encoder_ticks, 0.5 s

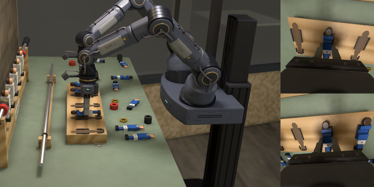R joints -23 56 -4 73 -13 56 29, 555 -3 74, 2 9 -100, 0 -100 -9, 29. L joints 5 44 9 82 -37 59 22, 556 238 73, 2 9 -100, 0 -100 -9, 29. Torso joints 537. Base. Camera 638 1759 779, -18 -91 -38, -98 17 6
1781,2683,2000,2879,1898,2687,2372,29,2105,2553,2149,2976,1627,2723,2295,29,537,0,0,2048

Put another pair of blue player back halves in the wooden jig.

1783,2692,1998,2888,1897,2670,2374,0,2105,2564,2143,2983,1618,2704,2300,0,537,0,0,2048
